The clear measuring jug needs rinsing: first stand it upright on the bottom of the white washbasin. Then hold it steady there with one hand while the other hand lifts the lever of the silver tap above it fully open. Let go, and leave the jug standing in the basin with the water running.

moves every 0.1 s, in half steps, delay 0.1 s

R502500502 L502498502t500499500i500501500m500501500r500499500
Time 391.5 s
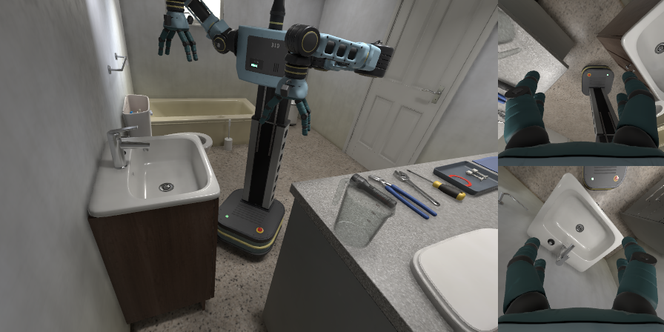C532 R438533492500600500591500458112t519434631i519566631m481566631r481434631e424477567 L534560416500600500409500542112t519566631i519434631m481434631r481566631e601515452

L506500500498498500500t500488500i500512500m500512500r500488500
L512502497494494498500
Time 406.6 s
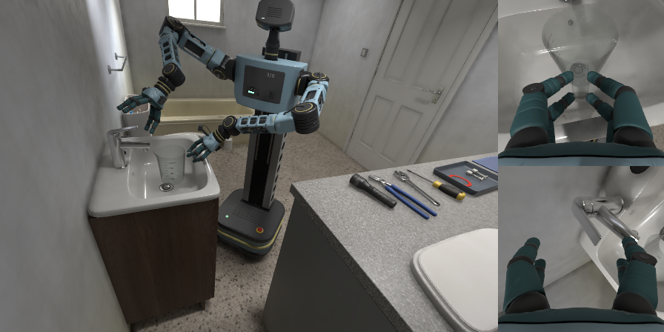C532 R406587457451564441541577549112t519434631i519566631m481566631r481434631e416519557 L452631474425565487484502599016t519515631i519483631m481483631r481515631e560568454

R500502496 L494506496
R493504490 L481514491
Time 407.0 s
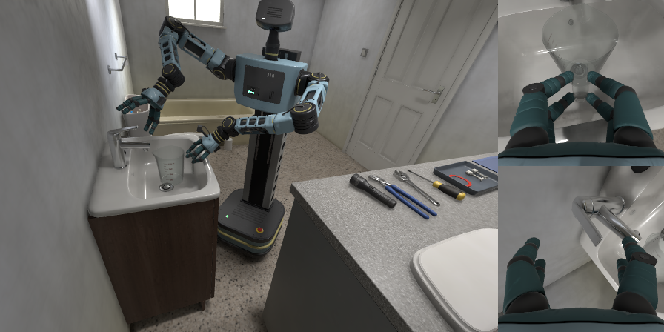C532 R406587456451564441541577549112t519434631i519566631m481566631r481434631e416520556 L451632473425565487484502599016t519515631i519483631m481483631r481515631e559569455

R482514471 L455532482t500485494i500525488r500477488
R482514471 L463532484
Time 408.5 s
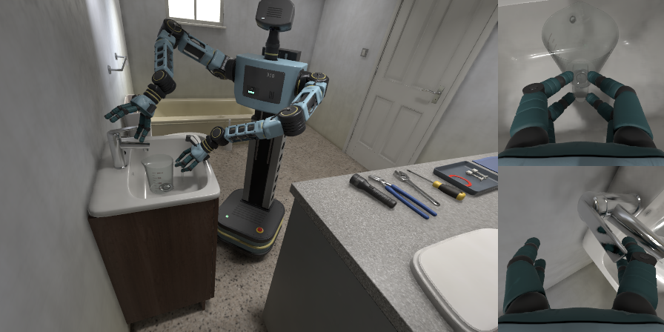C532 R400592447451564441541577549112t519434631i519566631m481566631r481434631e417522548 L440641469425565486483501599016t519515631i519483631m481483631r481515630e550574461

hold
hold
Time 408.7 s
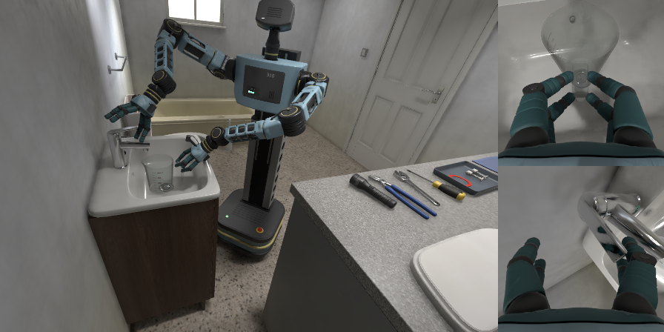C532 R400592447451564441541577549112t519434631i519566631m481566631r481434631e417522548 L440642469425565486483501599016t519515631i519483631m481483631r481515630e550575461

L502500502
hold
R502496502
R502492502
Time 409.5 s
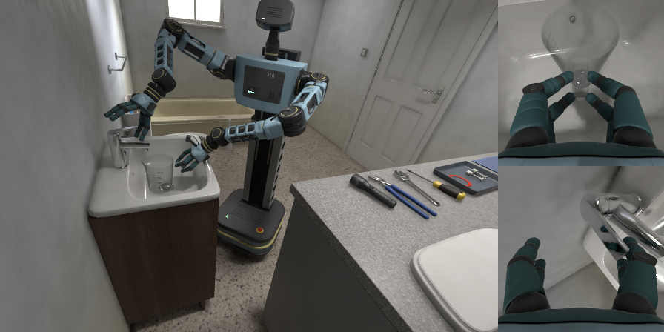C532 R400590447451564441541577549112t519434631i519567631m481566631r481434631e417521548 L441642469425565486483501599016t519515631i519483631m481483631r481515630e550575461

R498464500e496502508
R496464498e494506508
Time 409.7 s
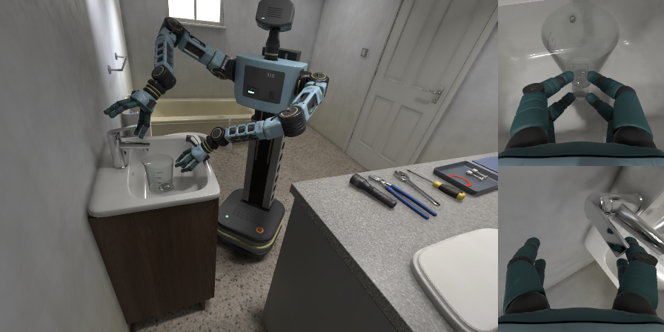C532 R400587447451564441541577549112t519434631i519567631m481566631r481434631e417520549 L441642469425565486483501599016t519515631i519483631m481483631r481515630e550575461

R494468498i500498501e496504506
R494472498
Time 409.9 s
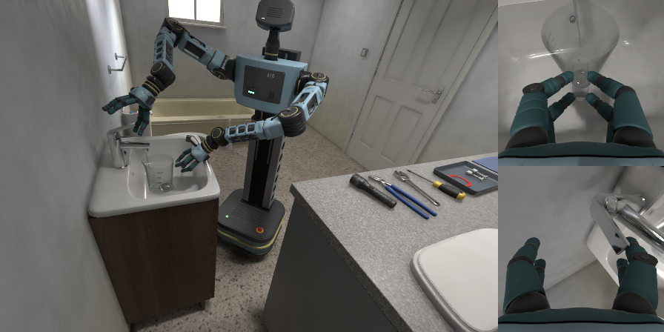C532 R399584447451564441541577549112t519434631i519567631m481566631r481434631e417521551 L441642469425565486483501599016t519515631i519483631m481483631r481515630e550575461

R494476498
R494478498
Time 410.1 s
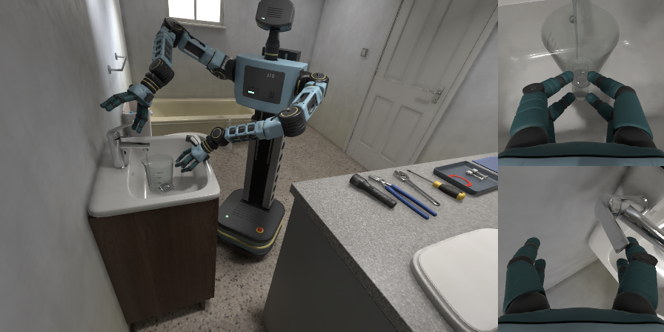C532 R398582447451564441541577549112t519434631i519567631m481566631r481434631e417521551 L441642469425565486483501599016t519515631i519483631m481483631r481515630e550575461

R496484498i500497501
R498488498
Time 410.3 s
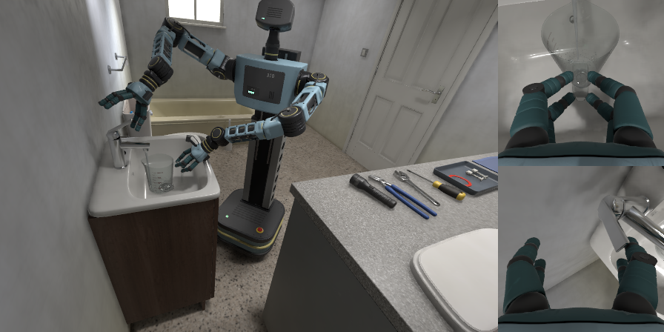C532 R398580447451564441541577549112t519434631i519567631m481566631r481434631e417520552 L441642469425565486483501599016t519515631i519483631m481483631r481515630e550575461

R500492500
R500494500
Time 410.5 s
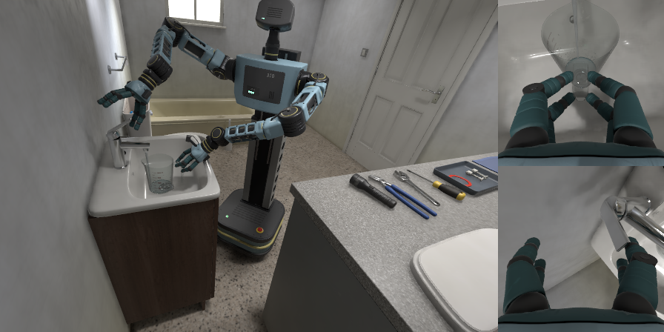C532 R397579447451564441541577549112t519434631i519568630m481566631r481434631e417520552 L441642469425565486483501599016t519515631i519483631m481483631r481515630e550575461

Ri500495502
hold
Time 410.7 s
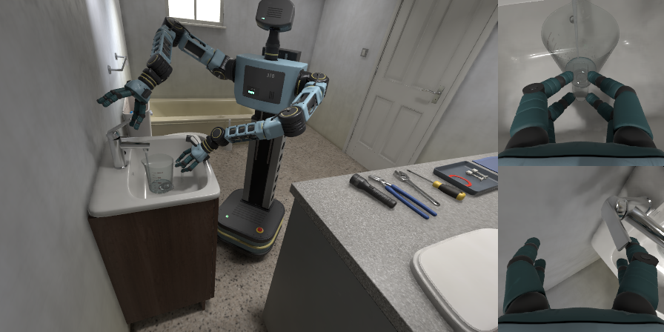C532 R397579446451564441541577549112t519434631i519568630m481566631r481434631e417520552 L441642469425565486483501599016t519515631i519483631m481483631r481515630e550575461

Ri500494502
hold
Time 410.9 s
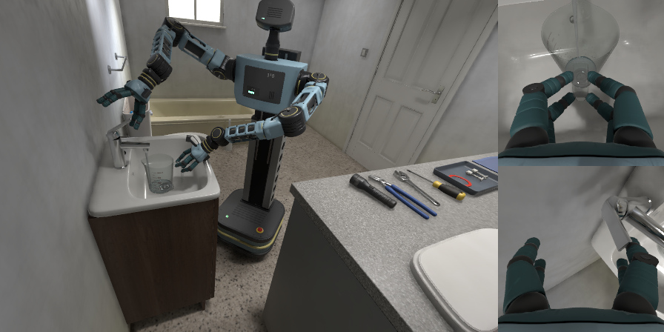C532 R397579446451564441542577549112t519434631i519569630m481566631r481434631e417520552 L441642469425565486483501599016t519515631i519483631m481483631r481515630e550575461

Ri500493503
Ri500493503
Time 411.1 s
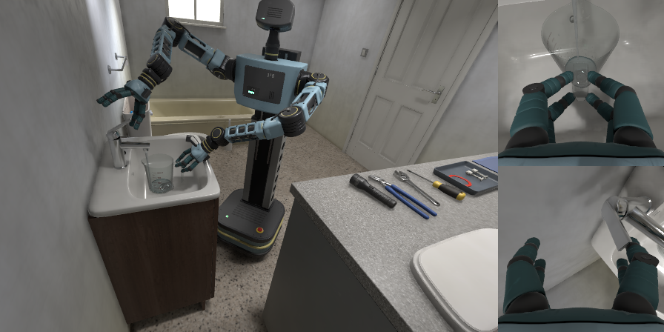C532 R397579446451564441542577549112t519434631i519568630m481566631r481434631e417520552 L441642469425565486483501599016t519515631i519483631m481483631r481515630e550575461

Ri500492503
hold
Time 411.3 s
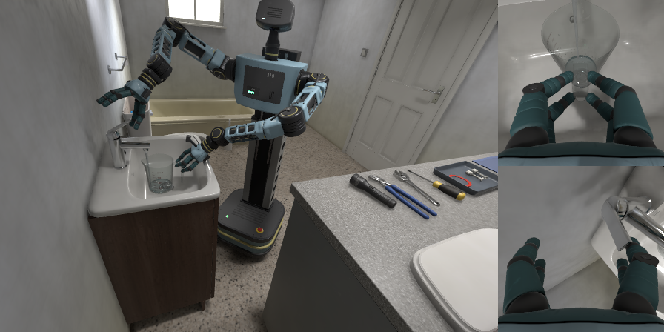C532 R397579446451564441542577549112t519434631i519568630m481566631r481434631e417520552 L441642469425565486483501599016t519515631i519483631m481483631r481515630e550575461

Ri500491503
hold
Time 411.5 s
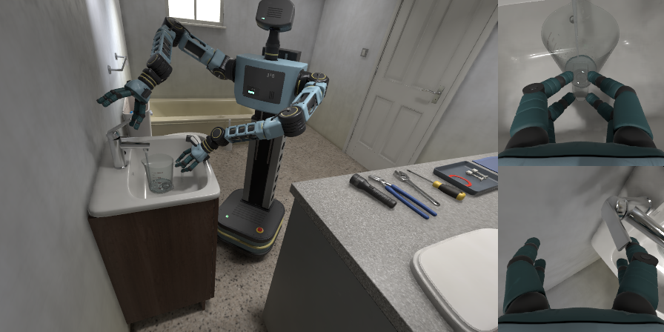C532 R397579446451564441542577549112t519434631i519568630m481566631r481434631e417520552 L441642469425565486483501599016t519515631i519483631m481483631r481515630e550575461

hold
Ri500491503
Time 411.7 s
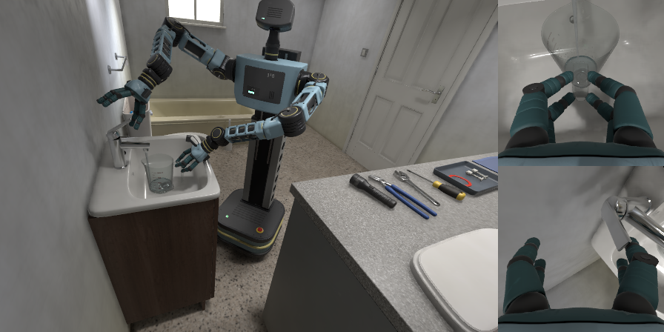C532 R397579446451564441542577549112t519434631i519567630m481566631r481434631e417520552 L441642469425565486483501599016t519515631i519483631m481483631r481515630e550575461

hold
hold
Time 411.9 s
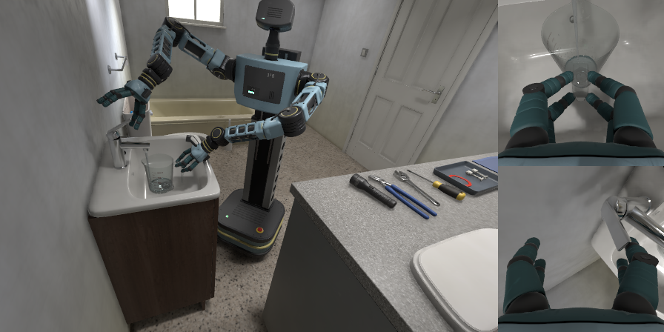C532 R397579447451564441542577549112t519434631i519567630m481566631r481434631e417520552 L441642469425565486483501599016t519515631i519483631m481483631r481515630e550575461

hold
Ri500491504
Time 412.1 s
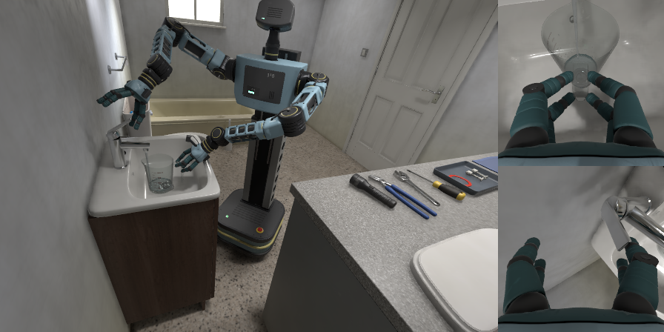C532 R397579447451564441542577549112t519434631i519567630m481566631r481434631e417520552 L441642469425565486483501599016t519515631i519483631m481483631r481515630e550575461

hold
Ri500490504 Lr501478489
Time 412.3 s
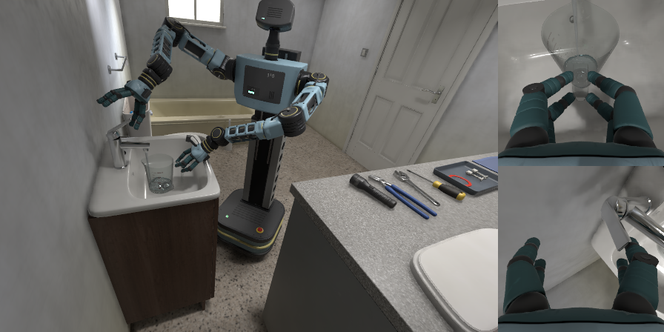C532 R397579447451564441542577549112t519434631i519567630m481566631r481434631e417520552 L441642469425565486483501599016t519515631i519483631m481483631r481515630e550575461

hold
hold
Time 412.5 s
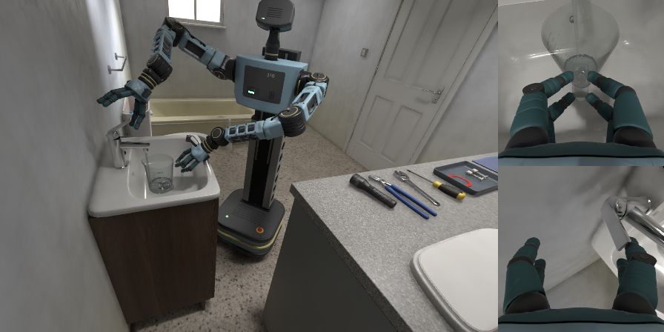C532 R397579447451564441542576549112t519434631i519567631m481566631r481434631e417520552 L441642469425565486483501599016t519515631i519483631m481483631r481515630e550575461

Ri500489504
hold
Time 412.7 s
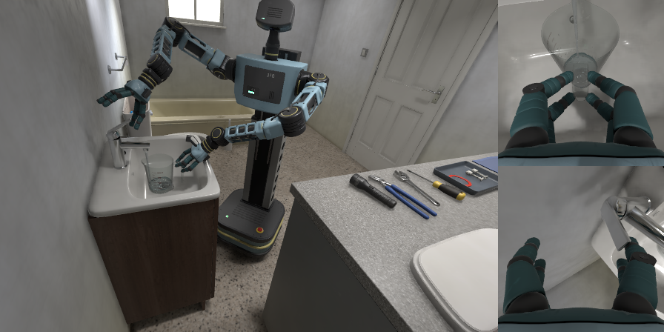C532 R397579447451564441542576549112t519434631i519567631m481566631r481434631e417520552 L441642469425565486483501599016t519515631i519483631m481483631r481515630e550575461

hold
Ri500488503
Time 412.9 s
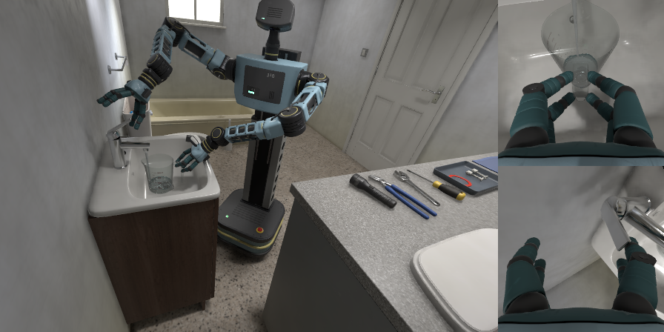C532 R397579447451565441542576549112t519434631i519567631m481566631r481434631e417520552 L441642469425565486483501599016t519515631i519483631m481483631r481515630e550575461

hold
hold
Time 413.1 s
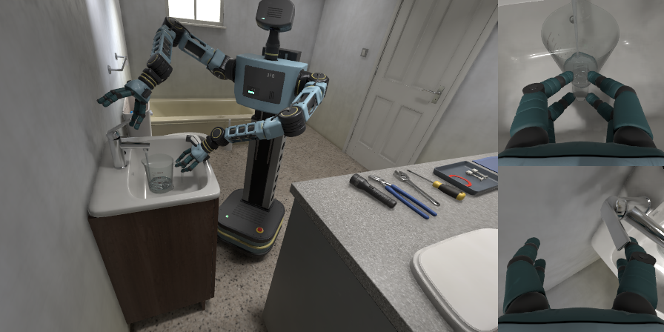C532 R397579447451565441542576549112t519434631i519567631m481566631r481434631e417520552 L441642469425565486483501599016t519515631i519483631m481483631r481515630e550575461

hold
hold
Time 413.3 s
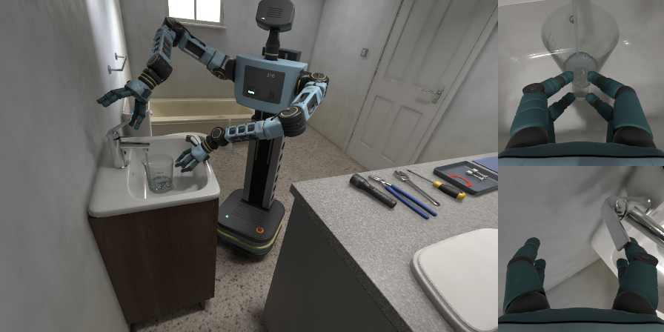C532 R397579447451565441542576549112t519434631i519566631m481566631r481434631e417520552 L441642469425565486483501599016t519515631i519483631m481483631r481515630e550575461

Ri500489504
hold
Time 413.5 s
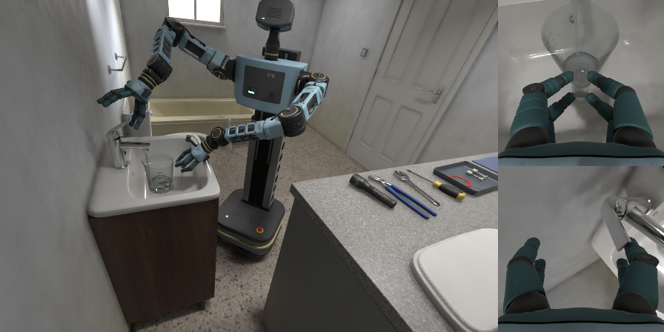C532 R397579447451564441542576549112t519434631i519566631m481566631r481434631e417520552 L441642469425565486483501599016t519515631i519483631m481483631r481515630e550575461

hold
hold
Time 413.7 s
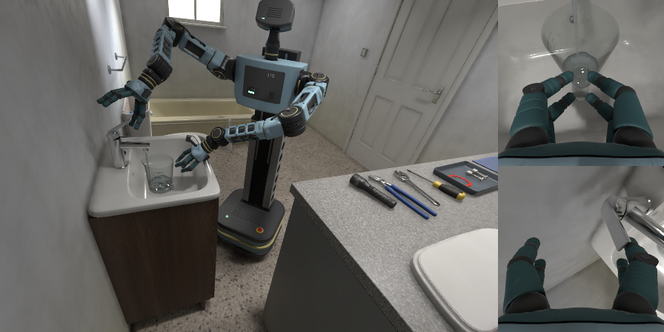C532 R397579447451564441542576549112t519434631i519566631m481566631r481434631e417520552 L441642469425565486483501599016t519515631i519483631m481483631r481515630e550575461

hold
hold
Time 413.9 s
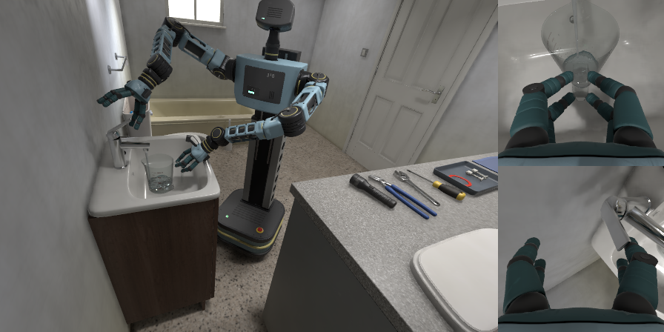C532 R397579447451564441542576549112t519434631i519566631m481566631r481434631e417520552 L441642469425565486483501599016t519515631i519483631m481483631r481515630e550575461

R502498502 L502500500500500498500t500490497i501517493m501516494r501485494
R506500504 L504498500t500498500i500504499m500504499r500496499
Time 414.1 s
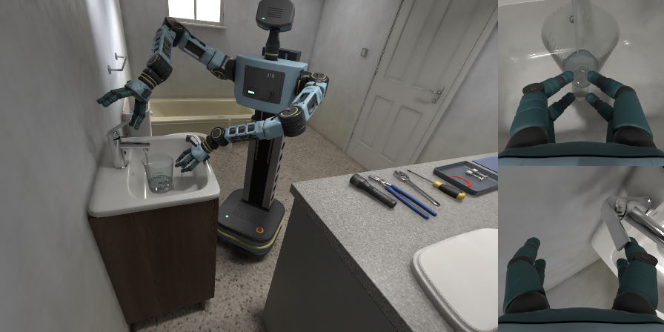C532 R397579447451564441542576549112t519434631i519566631m481566631r481434631e417520552 L441642469425565486483501599016t519515631i519483631m481483631r481515630e550575461

R513500509 L510494501t500502500i500498500m500498500r500502500
R519500517 L518486505t500503500i500496500m500496500r500503500
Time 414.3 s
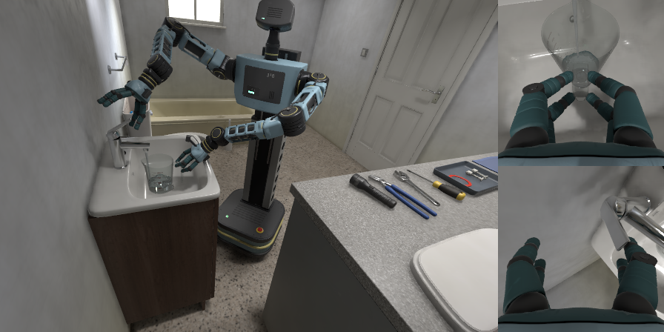C532 R397579447451564441542577549112t519434631i519565631m481566631r481434631e417520552 L441642469425565486483502599017t519516631i519483631m481483631r481516631e550574461

R528494529 L534470508t500507500i500494500m500494500r500506500
R536488538i500496501 L549452511t500519499i500481499m500482499r500519500e541468472
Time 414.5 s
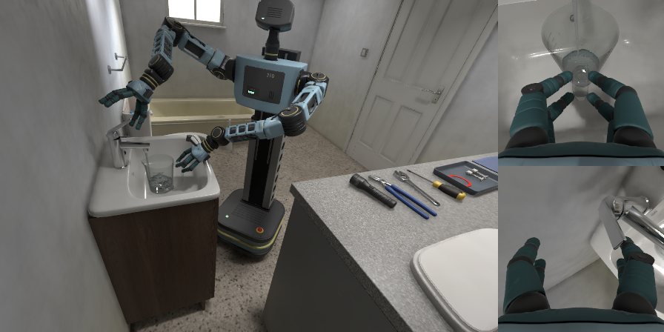C532 R398579448451564441542577549110t519434631i519560633m481566631r481434631e417520553 L442641469426565486483502599021t519518631i519480631m481481631r481518631e551574460

R545480550i500505499 L565436513t500529500i500472500m500472500r500529501e554456465
R549474555i500509497 L573424514t500534500i500465500m500465500r500537500e560448465
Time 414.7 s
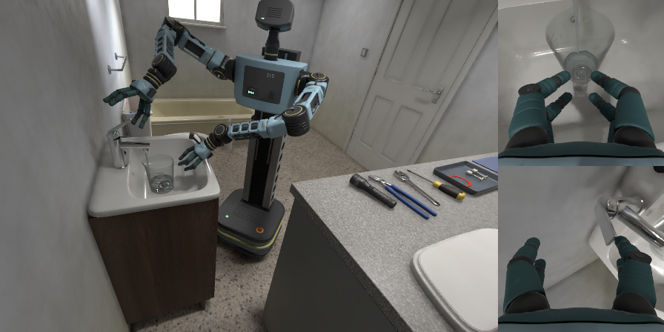C532 R401578451451564441541577549106t519434631i519556634m481566631r481434631e416519556 L445637470425565486483502599034t519525631i519475631m481475631r481523631e555572457

R553472561 L577418516t500531499i500471500m500470500r500530500
R553470561i500506498 L575420514t500520499i500479499m500478499r500522499
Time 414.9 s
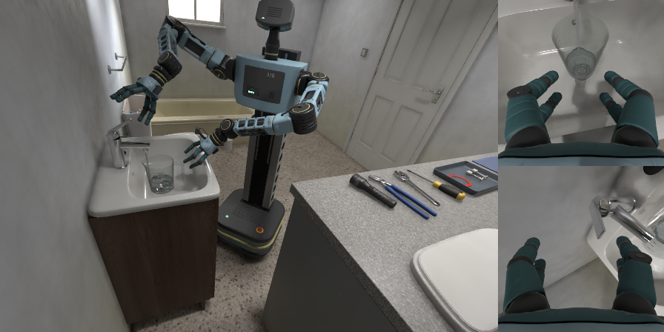C532 R405576455451564441541577549110t519434631i519560633m481566631r481434631e416519560 L452631471425565486483502599075t519546632i519455632m481456632r481544632e560568454

R551470559i500503499 L563434513
R545474554 L545452510
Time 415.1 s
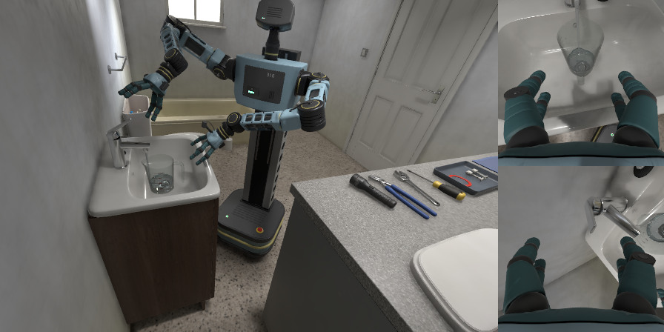C532 R410574461451564441541577549112t519434631i519565632m481566631r481434631e416518565 L458624472425565486483502598108t519563631i519439632m481439632r481560632e566563452

R534480540 L524474507
R523486527
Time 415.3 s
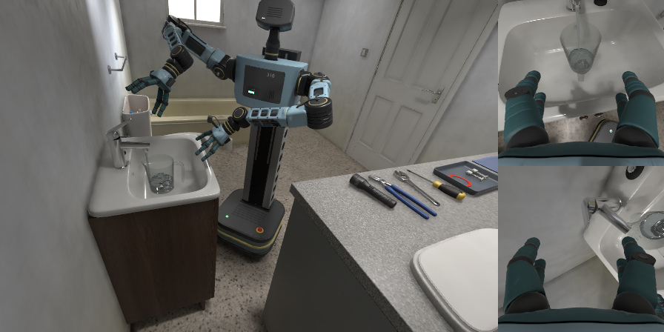C532 R414571466451564441541577549112t519434631i519566631m481566631r481434631e416519569 L463619473425565486483502599112t519566631i519434631m481434631r481565631e570560450

R513492513
L502498500
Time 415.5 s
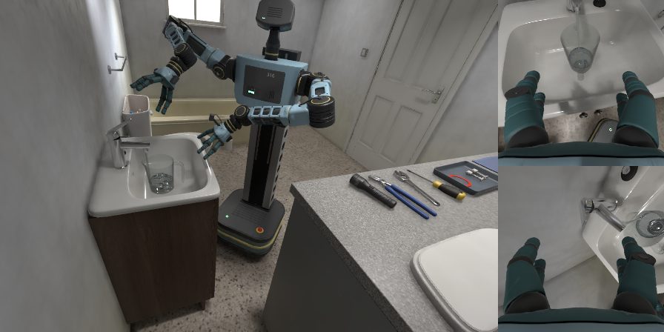C532 R416570469451564441541577549112t519434631i519566631m481566631r481434631e416519571 L464618473425565486483502599112t519566631i519434631m481434631r481566631e571559450

R504498504
hold
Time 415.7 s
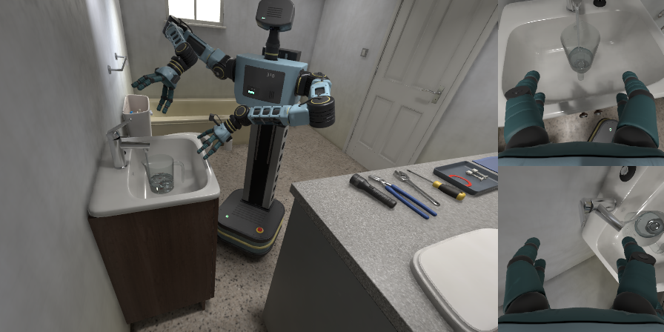C532 R416570469451564441541577549112t519434631i519566631m481566631r481434631e416519571 L464618473426565486483502599112t519566631i519434631m481434631r481566631e571559450

hold
hold
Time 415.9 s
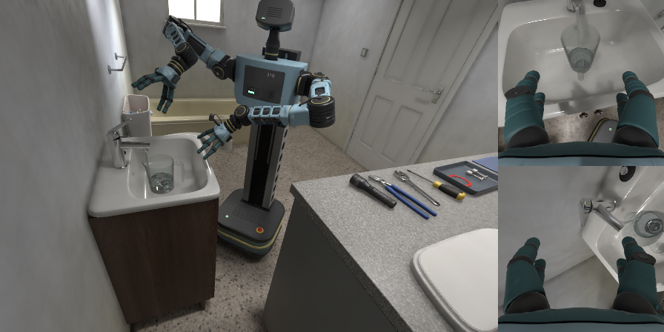C532 R417569469451564441541577549112t519434631i519566631m481566631r481434631e416519571 L464618473426565486483502599112t519566631i519434631m481434631r481566631e571559450

hold
hold
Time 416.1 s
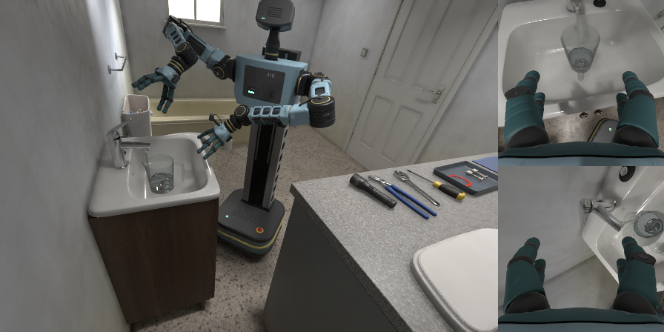C532 R417569469451564441541577549112t519434631i519566631m481566631r481434631e416519571 L464618473426565486483502599112t519566631i519434631m481434631r481566631e571559450

hold
hold
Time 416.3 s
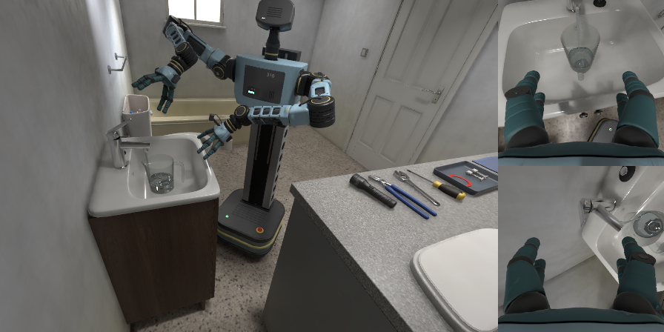C532 R417569469451564441541577549112t519434631i519566631m481566631r481434631e416519571 L464618473426565486483502599112t519566631i519434631m481434631r481566631e571559450

hold
hold
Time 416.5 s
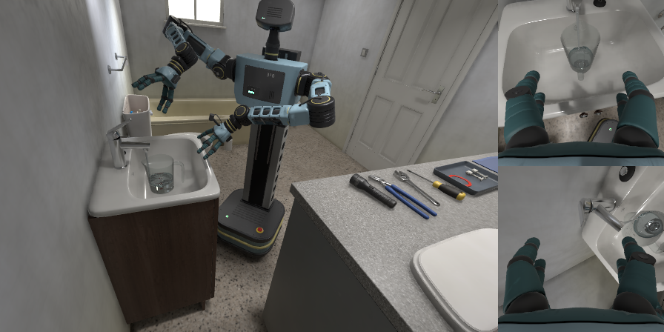C532 R417569469451564441541577549112t519434631i519566631m481566631r481434631e416519571 L464618473426565486483502599112t519566631i519434631m481434631r481566631e571559450

hold
hold
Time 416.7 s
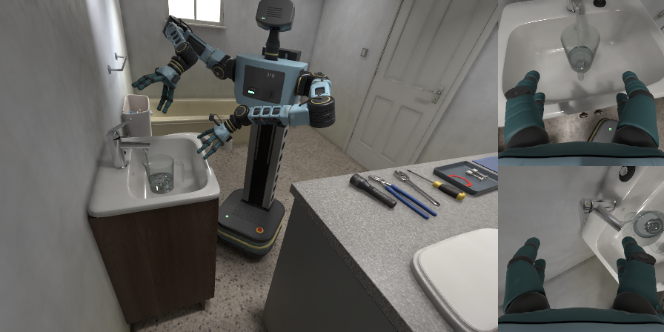C532 R417569469451564441541577549112t519434631i519566631m481566631r481434631e416519571 L464618473426565486483502599112t519566631i519434631m481434631r481566631e571559450

hold
hold
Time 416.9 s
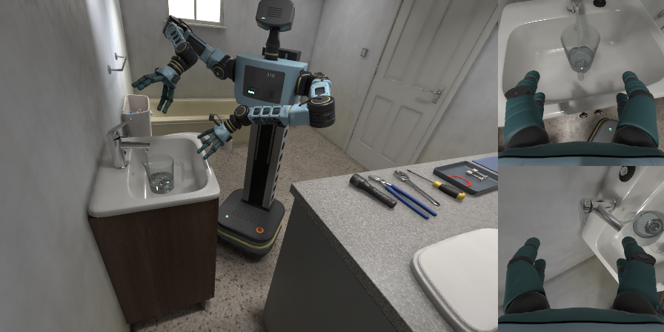C532 R417569469451564441541577549112t519434631i519566631m481566631r481434631e416519571 L464618473426565486483502599112t519566631i519434631m481434631r481566631e571559450

hold
hold
